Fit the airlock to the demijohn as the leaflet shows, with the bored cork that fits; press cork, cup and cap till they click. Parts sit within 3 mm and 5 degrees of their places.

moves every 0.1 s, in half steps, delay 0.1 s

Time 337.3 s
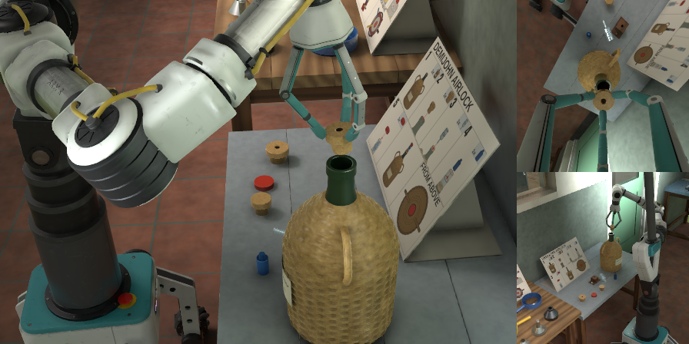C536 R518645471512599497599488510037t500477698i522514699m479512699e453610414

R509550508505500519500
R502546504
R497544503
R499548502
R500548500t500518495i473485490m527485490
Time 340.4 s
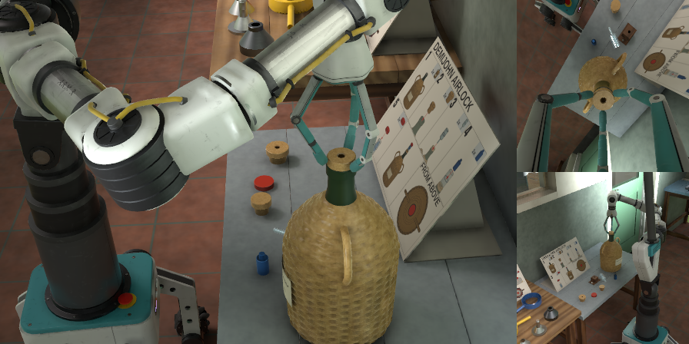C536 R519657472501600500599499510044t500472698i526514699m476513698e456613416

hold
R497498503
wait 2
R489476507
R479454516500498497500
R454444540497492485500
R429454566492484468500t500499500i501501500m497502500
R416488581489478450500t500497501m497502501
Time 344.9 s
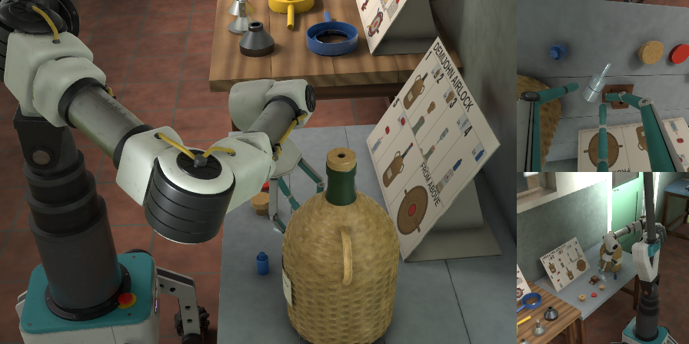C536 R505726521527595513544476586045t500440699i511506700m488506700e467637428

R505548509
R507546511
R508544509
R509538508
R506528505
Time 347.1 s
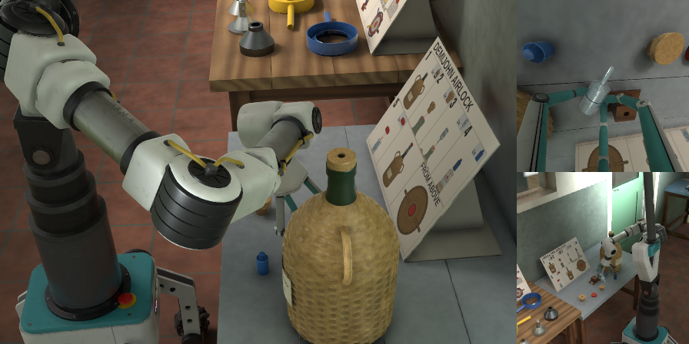C536 R508738523527596513547475585026t500460700i506506700m493506700e468643431

Rt500525496i498493500m503492498
Rt500528493i497487498m504485496
Rt500528493i495481496m504478494
Ri494475493m506475492
Ri491473491m509473491
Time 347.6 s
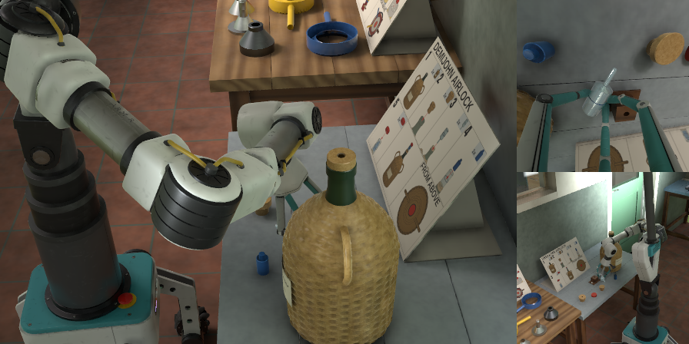C536 R507738523527596513547475585025t500466700i507509701m494510700e468643431

hold
hold
hold
R492472501502504501500
R484446497504510501500
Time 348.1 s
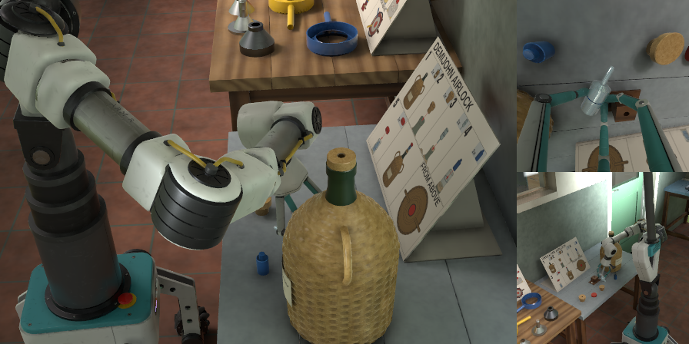C536 R507738523526596513547475585023t500462701i507505701m495506699e468643431

R472414493515528507500
R462396487525546510500
R457388480536562516500
R456388477540572520500
R459394477544576525500
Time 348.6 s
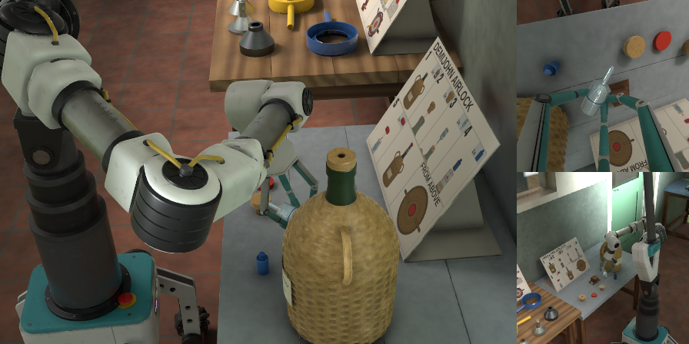C536 R502722521525595520567468567023t500462701i507505701m495506699e463638424

R462402477546576529500
R466408475549576532500
R467412473549574535500
R471416472551572539500
R474420471550570543500
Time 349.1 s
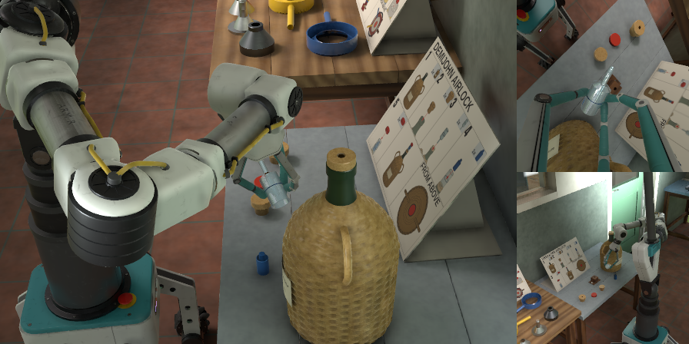C536 R495704517520591537595472516023t500462701i507505701m495506699e446630411

R480424471552568547500
R483426470551566552500
R484428469551562554500
R487428469550560559500
R490432468550556562500
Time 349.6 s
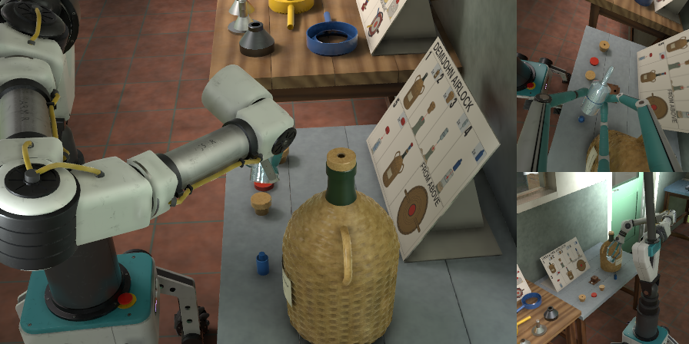C536 R490689513512581558595508469023t500462701i507505701m495506699e427622403

R492434468551554564500
R494436467550550569500
R495436465547546572500
R499438463546542576500
R499438463545538578500
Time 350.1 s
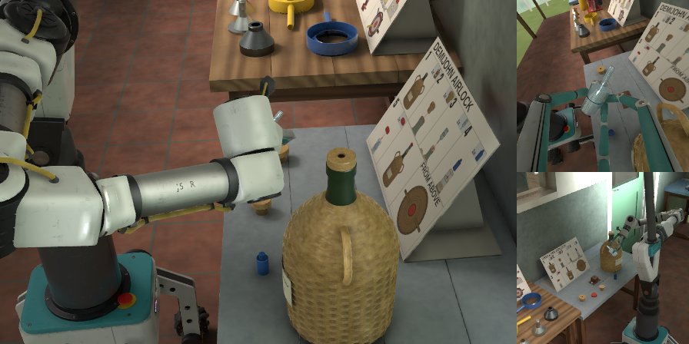C536 R488676507503563578565558451023t500462701i507505701m495506699e415616400

R502440463542534581500
R506438461541530582500
R508440458539526586500
R511442458537522587500
R514442457533518589500
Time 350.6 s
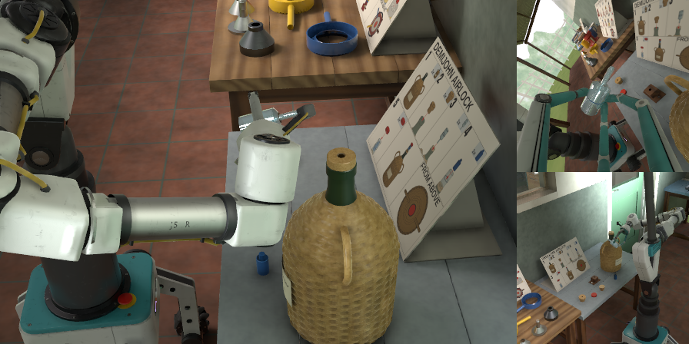C536 R489663500494539592512592462023t500462701i507505701m495506699e412615400

R517442457531514592500
R522442454528510592500
R526444452524506594500
R530444447521502595500
R536446447518500595500
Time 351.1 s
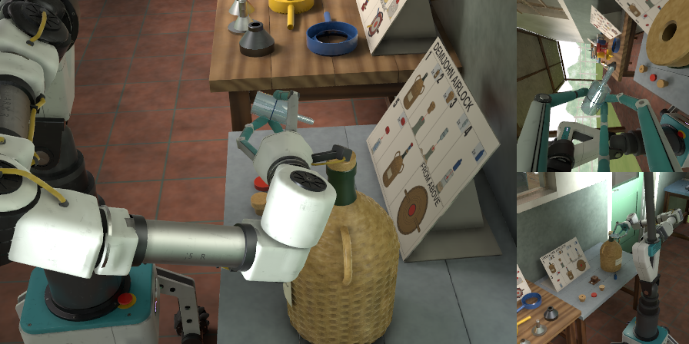C536 R493651492486514598453586480023t500462701i507505700m495506699e416618400

R542448442515496595500
R549450439514494594500e560532515
R557452436510490593500
R566456432508488592500
R571462432506486585500
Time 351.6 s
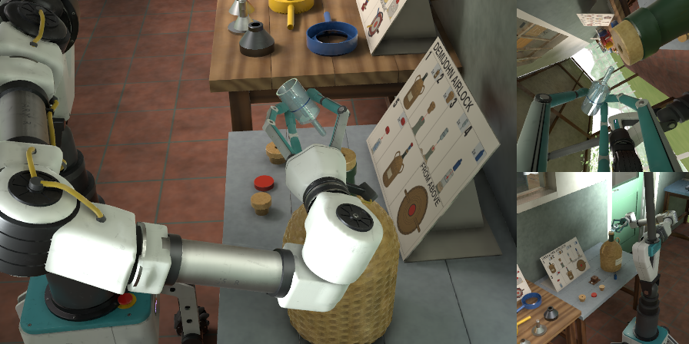C536 R502640480480495598412544484023t500462701i507505700m495506699e426624402

R574472434504486578500
R563484448502488558500
R546492463500490541500
R526498480501494524500
hold
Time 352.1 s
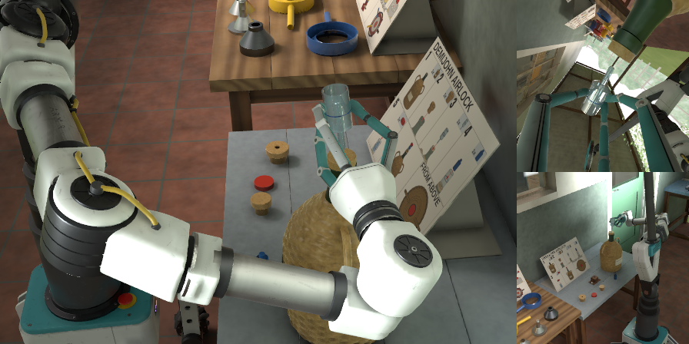C536 R514636469477484596403503477023t500462701i507505700m495506699e440630408

hold
hold
hold
R499508507497500503500
R501518511498500506500
R500522513
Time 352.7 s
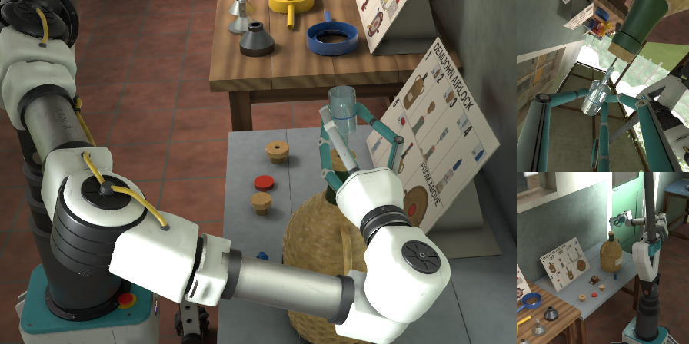C536 R516637468477483596403499476023t500462701i507505700m495506699e442631410

R497522513
R496518512
R496516512
R497516507
R497516503
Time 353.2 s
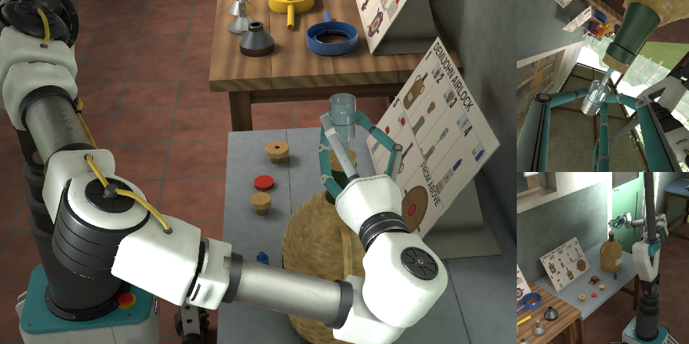C536 R516641470477483596403497476023t500462701i506504700m494506700e443633410

R499516502
hold
hold
Ri502499500m503498500
R498512499i503499500m506498499
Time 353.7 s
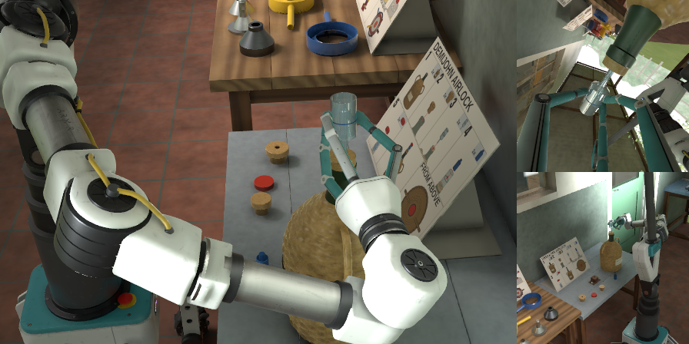C536 R516641470477482596403499476023t500461701i504504700m492505700e443633410

Ri505496499m508494498
R496508499i504486497m510482494
R497496500i502479495m511471491
R497488503i498477494m514470490
R497486503502500504500
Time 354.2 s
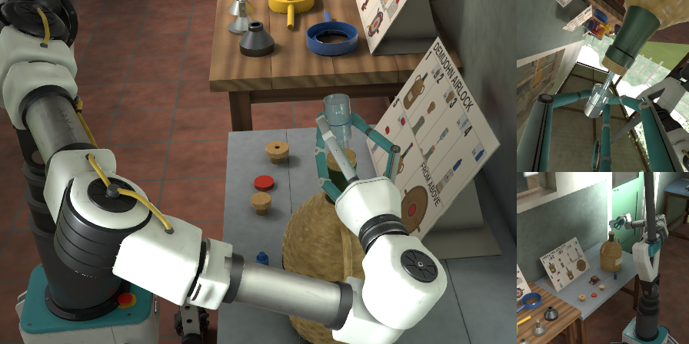C536 R515641470477482596403498476026t500468700i506510700m493512701e443634410

R497488503507500503500
R495492503512500502500e506502502
R493494505512500502500
hold
hold
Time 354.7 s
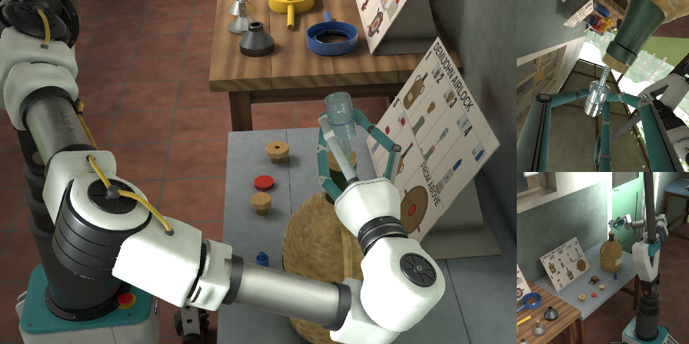C536 R515640470477477595403497476025t500464701i510506700m498509700e443633410

hold
R497498503
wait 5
R495498503
hold
hold
hold
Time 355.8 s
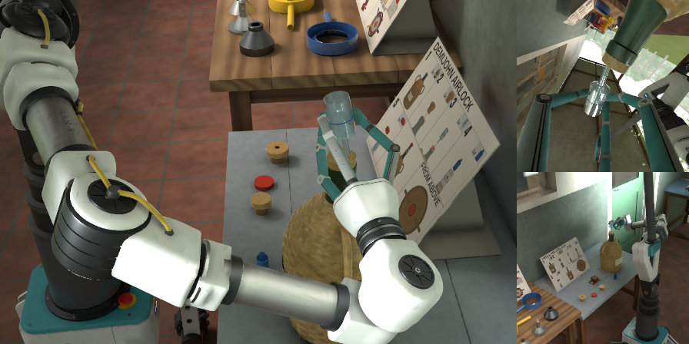C536 R515640471477476594403497476025t500464701i510506700m498509700e443633410

hold
R499496502501500508500
R500494503500500518500
R500494503500500528500
R500494503500500531500
R499494502501500524500
R499496502
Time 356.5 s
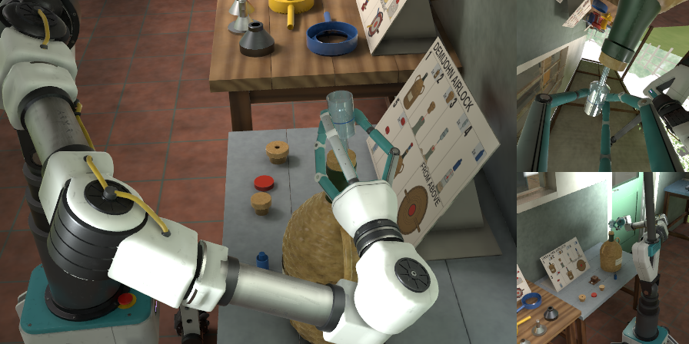C536 R516639471480473594404486476025t500464701i510506700m498509700e442633409

hold
hold
hold
R497500503
R496502505
R496506505
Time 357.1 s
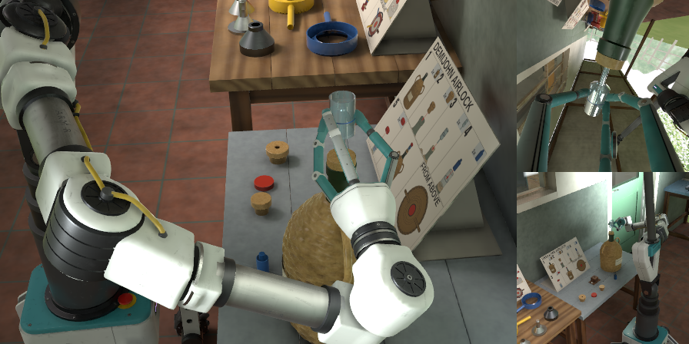C536 R516639470482472594405480476025t500464701i510506700m498509700e441633409

R496508505
R496510505
R497512503
R497510500
hold
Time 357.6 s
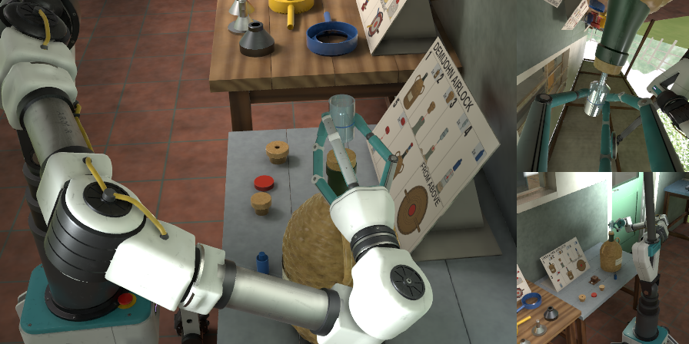C536 R516641471482472594405480476025t500464701i510506700m498508700e441633409

hold
hold
hold
R497510503
R497524503
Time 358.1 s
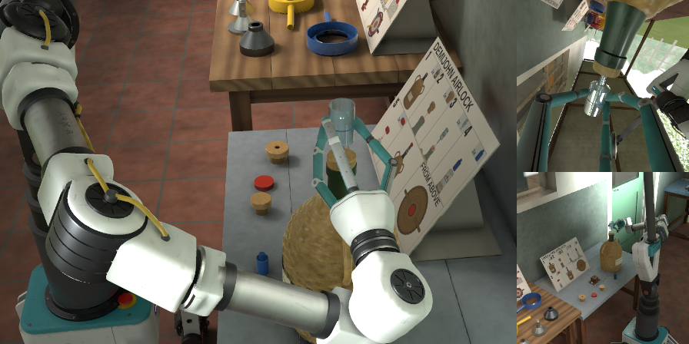C536 R516642471482472594405480476025t500464701i511506700m499508700e441634409

R497536503
R497542503
R497542503
R497542503
R497532500
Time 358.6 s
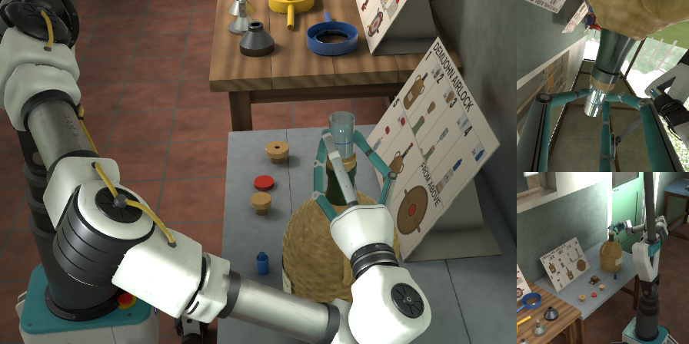C536 R516649471482471594405481476025t500464701i510506700m498509700e443637411

R497530500
hold
hold
hold
hold
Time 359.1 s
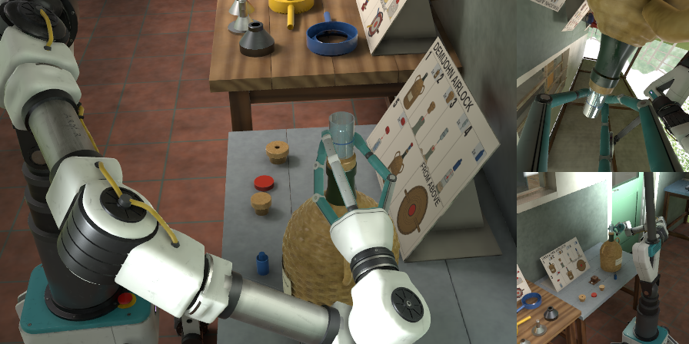C536 R516650471481470594404483476025t500464701i506507699m494509701e444638412

R498498499
R498480499
R497478497
hold
hold
R497488500
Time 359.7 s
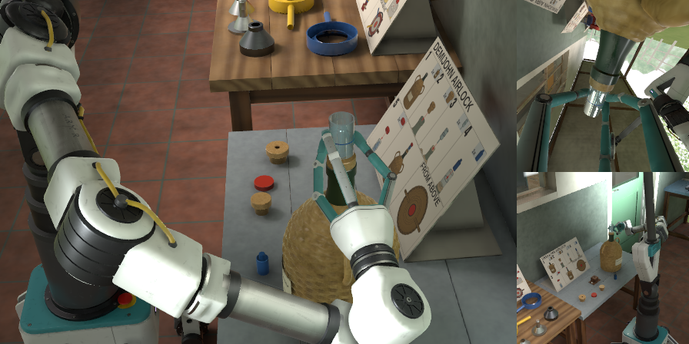C536 R516649471482472594405480476025t500464701i509506700m497508700e443637411

R497488500
hold
Rt500494500i512507500m488507500
Rt500472500i513508499m489506498
Rt500471500i512508498m490505497
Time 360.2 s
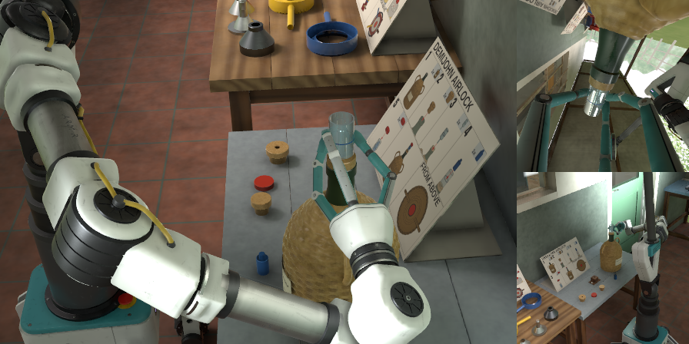C536 R516648471482472594405479476027t500463701i512506699m498509699e442637410

Rt500473498i510507500m486507499
Rt500496499i504503501m486505502
Rt500505499i501500501m490501502
Rt500509500
Rt500505500m499498501
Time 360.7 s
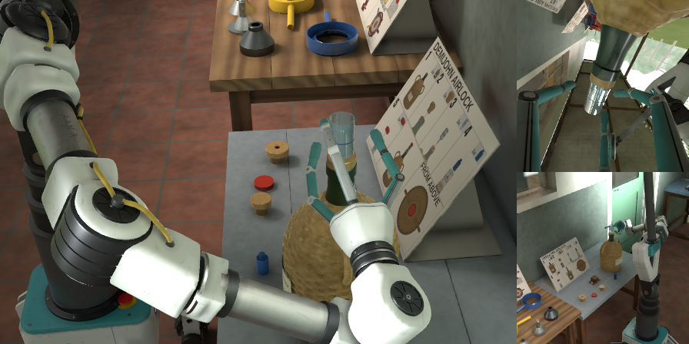C536 R516647471482472594405480476071t500434700i526515699m476517699e442636410

hold
Rt500501500m500499500
Rm500499500
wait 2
R495502478t500505500i496498501m504497500
R488504451498502499500t500511500
R461488427495504493500t500512500i496498500m505497500
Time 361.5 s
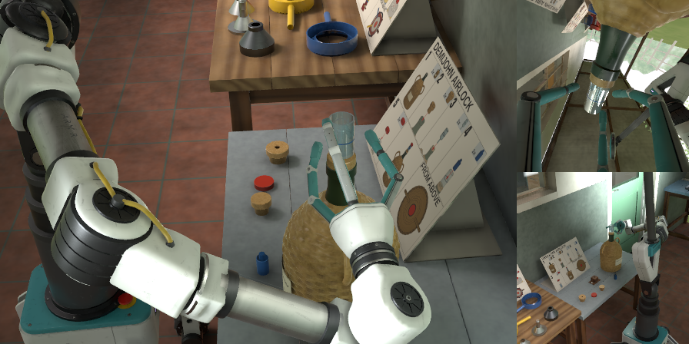C536 R516648469482472594405480476061t500443700i524513700m477513700e442636410

R429468419488508483500t500512500i495497500m504498500
R400468442473512473500t500512500
R385482476457516465500t500512500m502499500
R396506511439518461500t500512500
R415524531426518461500t500512500
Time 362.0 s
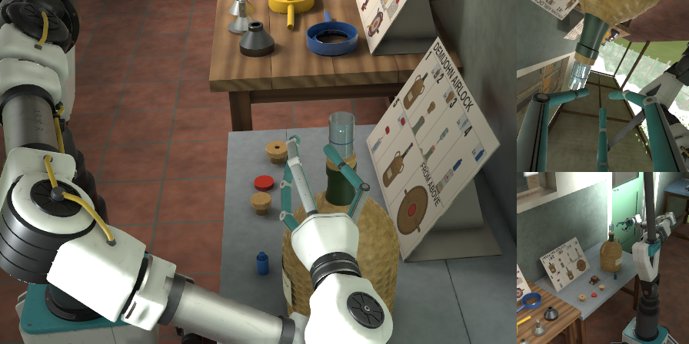C536 R502646458486488598402491485039t500464700i518510700m482510700e429627404

R437530542417516463500t500512500
R455532543410514465500t500504499i494497498m506497498e388430492
R465530543408514467500t500513495i480489492m519489492e400442499
R472528541407512468500t500501500i500500499m499500500e415454503
R476528542407510471500t500508499i496497499m504497499
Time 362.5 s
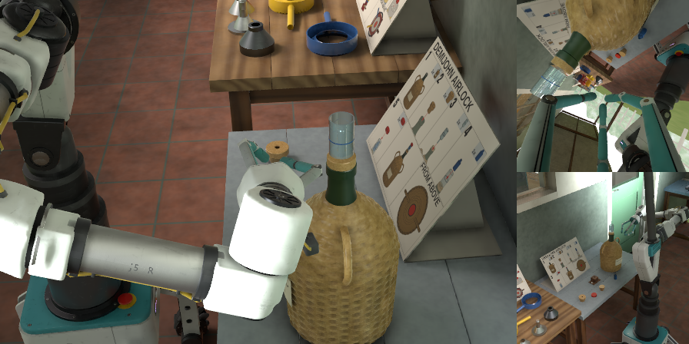C536 R492656465499543590401509495008t500482697i505503695m494503695e404611399

R477530544406508473500t500497502i511507504m489507504
R479534548405506474500
R480540550405502474500
R480550556406496476500t500499501
R484564561408490477500
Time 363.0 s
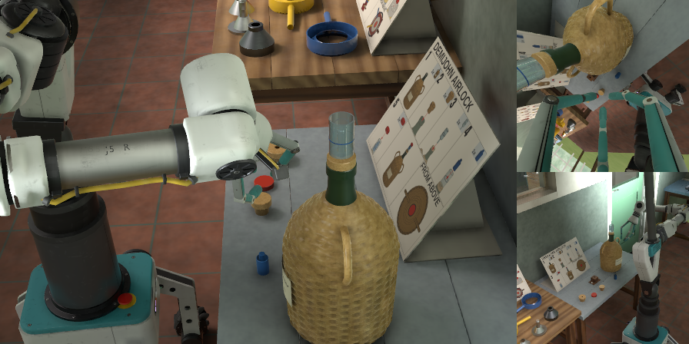C536 R488666471513586549403522488027t500479699i517510699m483510699e396604400

R484580567414480479500
R489594571423472481500
R491608575439462484500
R492618579456456487500e646604536
R492626579471450494500
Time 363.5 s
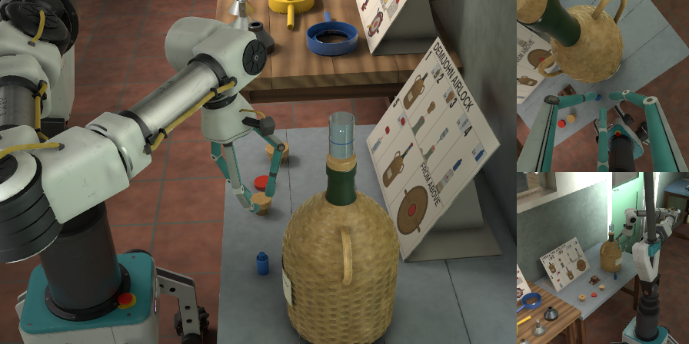C536 R485684481522598504411522460028t500479700i517510699m482510699e422617401

R492632579481448498500
R494638577487448500500
R495640573492452504500
R499626564495460519500
R505608553497470536500
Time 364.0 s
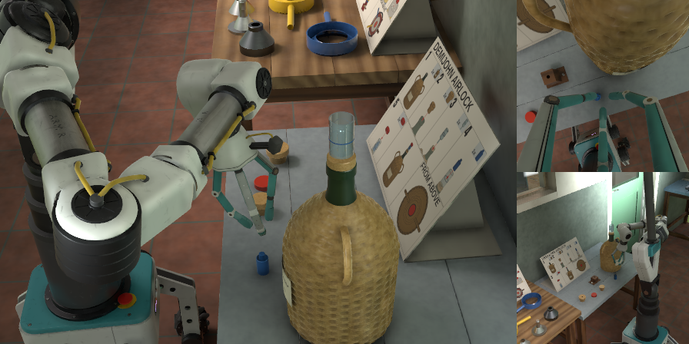C536 R485710495522598500429516431028t500479700i517510699m482510699e441635410

R508582538497480542500
R505560525498486534500
R501534514
hold
hold
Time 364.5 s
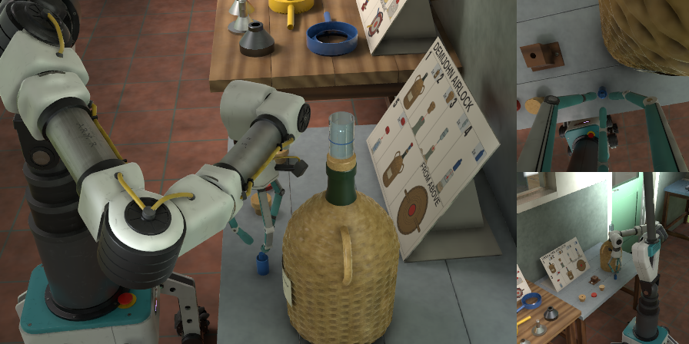C536 R484724501501600500436500423028t500479700i517510699m482510699e451647419

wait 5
R500496500
hold
hold
hold
R499518502
R499538504500500503500
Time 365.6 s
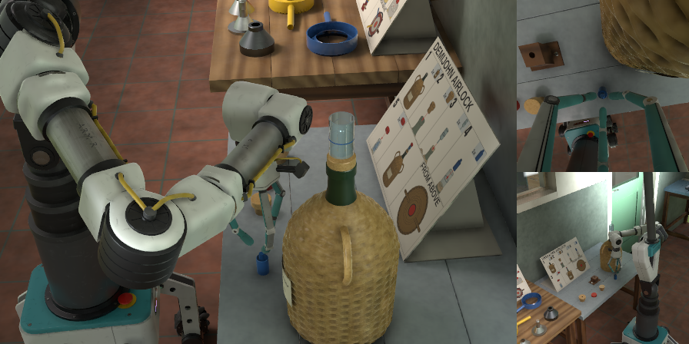C536 R485725501500600500437500423028t500479700i517510699m482510699e451647419

R499550504
R499548504
R499532502500500500500
R497518500
hold
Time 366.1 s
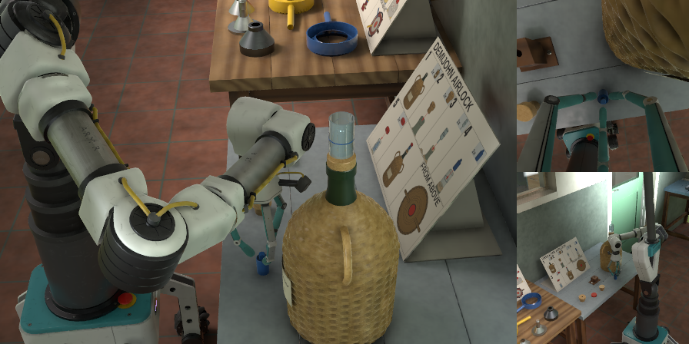C536 R485733501499600500437499423028t500479700i517510699m482510699e451651420

hold
hold
hold
Rt500505500i496497500m504498500
hold
Rt500505500i496497500m504498500
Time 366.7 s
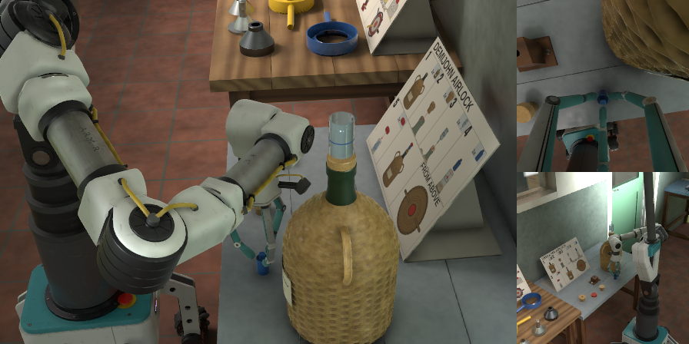C536 R485733501499600500437500423023t500482700i515509699m484509699e451651420

Rt500505500i496498500m504497500
Rt500505500i496498500m504497500
Rt500502499i498499499m501499499
Rt500507497i492496497m507496497
Rt500509497i488493496m511494496
R499498502t500509497i488493496m512493496
